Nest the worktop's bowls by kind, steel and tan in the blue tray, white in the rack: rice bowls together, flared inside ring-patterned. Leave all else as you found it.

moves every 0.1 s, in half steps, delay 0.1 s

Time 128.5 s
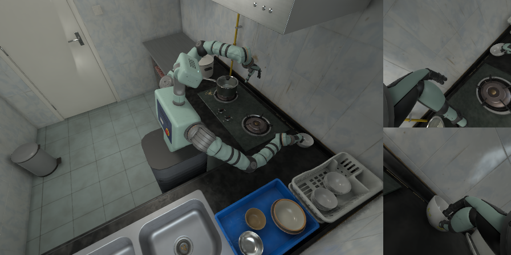C550 R666752426545589512586453522000t513534604i522543604m503547605e566722371 L585663483500600501410501456081t513510603i518411604m503410605e508631523

Rt503524488m501490495
hold
hold
R497484499
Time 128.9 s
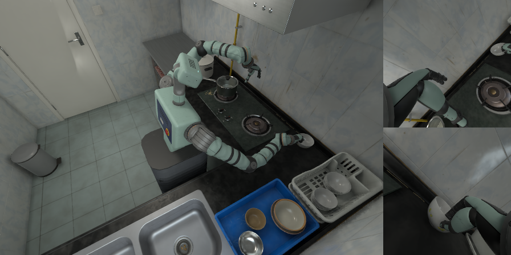C550 R665752426545588512586453522000t511535604i514545605m503546605e566722371 L584663483500600501410501456081t513510603i518411604m503410605e508631523

R497472499
R496450495500502500500
R494432489502504499500e511478483
R491416476501508497500
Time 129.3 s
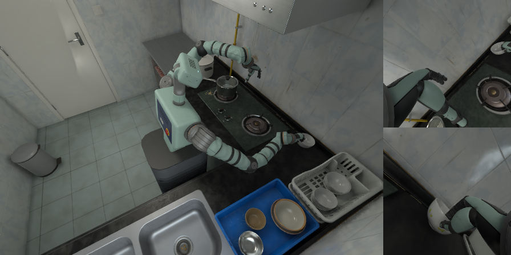C550 R665745425545589511586454521000t511535604i514545605m503545605e567719368 L585663483500600501410501456081t513510603i518411604m503410605e508631523

R488410460499512498500t505523489i503483492m501492496
R486418443500514500500
R484428431500514500500
R482442419500516500500
